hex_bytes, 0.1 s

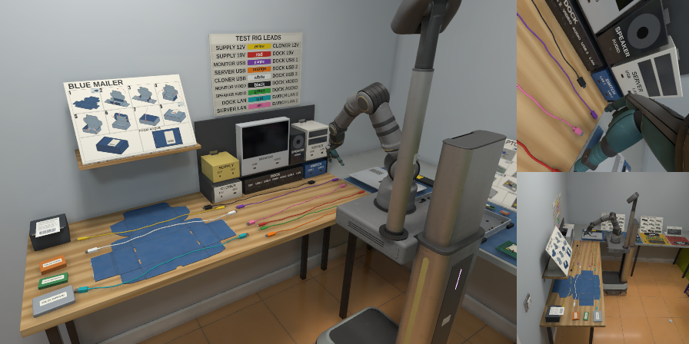R 369 597 1485, 40 91 -4, -36 20 91, 61, tips 13 -11 103, 13 89 104, 5 36 62. Base. Camera 753, 0 40 92, 100 1 0

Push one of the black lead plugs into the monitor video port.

89184A80676A7657FE3FC800800800800800800800800800800800800
